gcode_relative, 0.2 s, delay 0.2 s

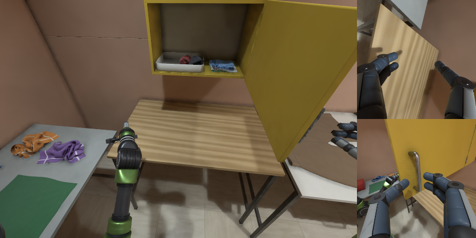R 402 -321 1230, 60 80 0, 80 -60 0, 29, tips 0 -24 145, 12 22 146, -12 23 146. L 631 338 921, 67 41 -62, 62 16 77, 76, tips 0 47 146, 12 -45 147, -12 -45 147. Base. Head 7 39. Camera 118 10 1475, 77 10 -63, 13 -99 0

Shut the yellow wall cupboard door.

T1 G91 G1 X6.5 Y7.4 Z0.1 A0.0 B0.0 C0.0 S29.6
T2 G91 G1 X0.0 Y0.0 Z0.0 A0.0 B0.0 C0.0 S75.7
